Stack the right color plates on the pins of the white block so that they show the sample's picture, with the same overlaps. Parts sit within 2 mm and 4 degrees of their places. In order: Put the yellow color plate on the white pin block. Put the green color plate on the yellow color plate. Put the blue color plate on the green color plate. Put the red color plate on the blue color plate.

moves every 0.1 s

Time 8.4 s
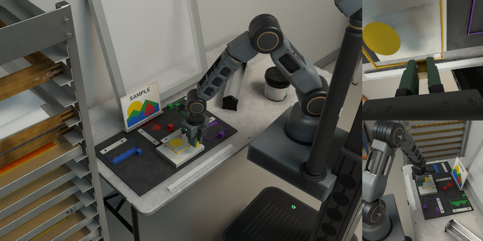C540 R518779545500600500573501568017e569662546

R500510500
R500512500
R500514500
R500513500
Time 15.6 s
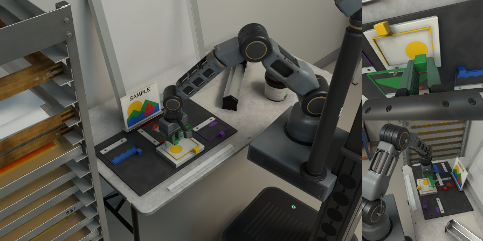C540 R498774545500600500426500432017e562669546

R503500495
R506500489500500501500
R510500483500499501500
R511500479
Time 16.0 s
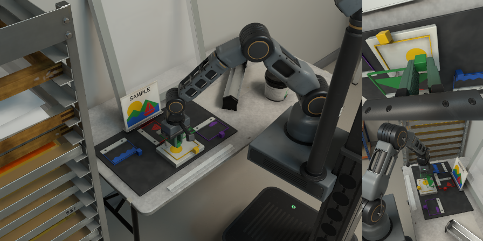C540 R500774540499600500427499432017e563668544

R510502481
R508504486
R505505492
R502506496
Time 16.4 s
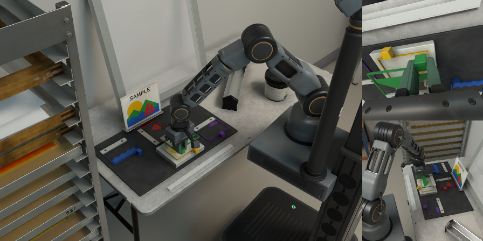C540 R504776534499600500427499432017e564667540

R501507499
R500507500
R500507500
R500507500
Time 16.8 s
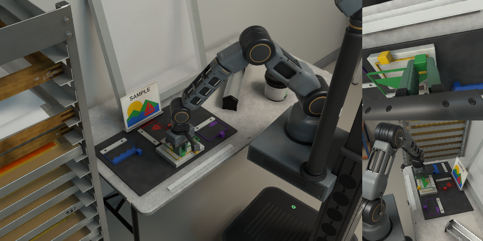C540 R504779534499600500427499432017e563669540

R500508500
R500510500
R500511500
R500510501
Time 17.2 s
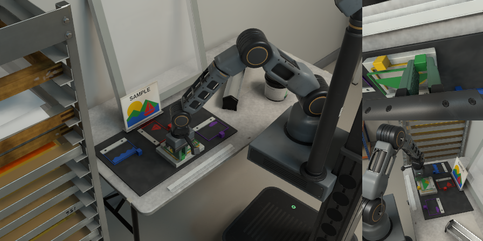C540 R504784534499600500427499432017e561671540

R500507501
R500504500
hold
R500500500500500501500
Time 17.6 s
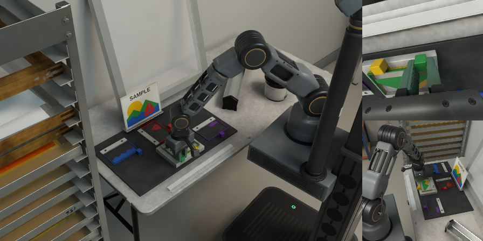C540 R504786534499600500427500432017e560672540

hold
hold
R500501500500500500510
R500501500500500500509
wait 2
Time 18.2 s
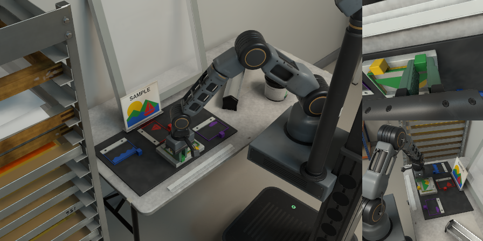C540 R504786534499600500427499432018e560672540

hold
hold
R500498500500500500510
R500492500
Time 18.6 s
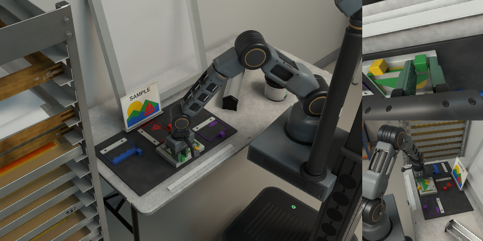C540 R504786534499600500427499432026e560672540

R500486500
R499484501500501500500
R497486502500504500500
R491492504500511500500
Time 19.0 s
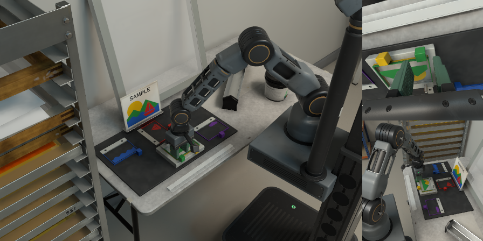C540 R503780534499600500425499434036e562669540

R483497506500520500500
R473500510500531500500
R467501513500540500500
R463501514500544500500
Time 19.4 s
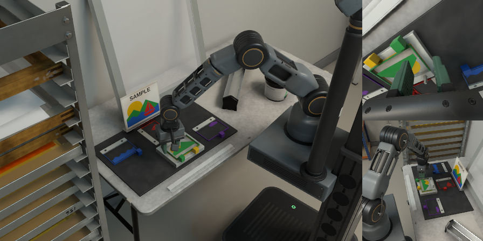C540 R493779538499600501404499472036e558675542

R462501514499545500500
R462502514499546500500
R463503514500546500500
R465505513500542500500
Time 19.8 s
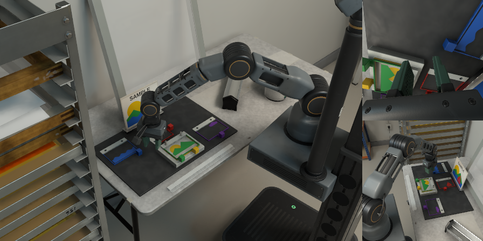C540 R476780544500600500408500539036e550688545

R470506511500535501500
R479504508500525501500
R487502505500516500500
R494501502
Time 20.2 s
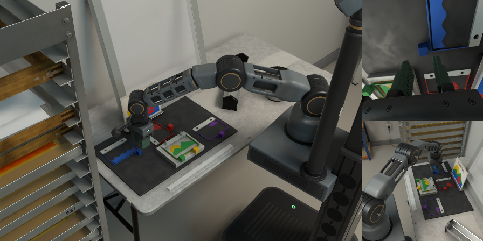C540 R466781547500600500431500572036e545700547

R498501500500502501500
R500499500
hold
hold
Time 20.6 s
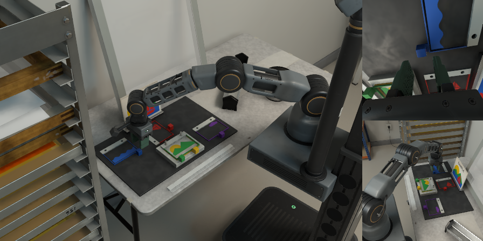C540 R466782548499600500432500574036e545701547

hold
R500509499
R499518499
R499522499
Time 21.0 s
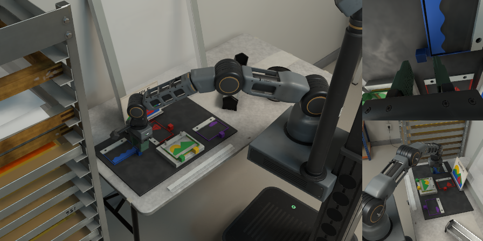C540 R466787547499600500432500573036e544703547

R500519499501500499464
R501513499
R500507500500500500500
hold
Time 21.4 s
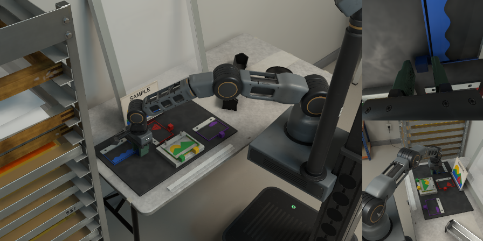C540 R466792547500600500432500573027e543708547

hold
R500500500
hold
hold
hold
